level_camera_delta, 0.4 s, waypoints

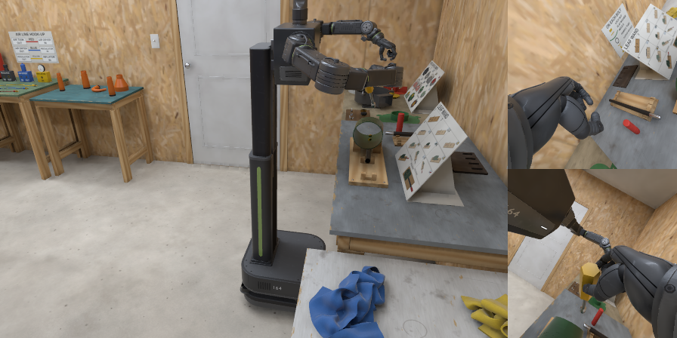R 454 348 1515, -16 72 68, 11 -67 73, 11, tips 11 26 104, 12 61 104, 5 38 53, -9 36 47, -18 35 43. L 670 343 1928, 15 98 -15, -71 21 67, 8, tips 15 -25 90, 15 -54 92, 5 -36 62, -8 -34 55, -18 -33 50. Base. Camera 1595, -1 43 90, 100 3 0

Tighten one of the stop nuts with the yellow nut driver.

R458523400508525475489t507535480i510454473m500500500r500499500l501499501 L499500500500500500499t500500500i500500500m500500500r500500500l500500499 B500500500
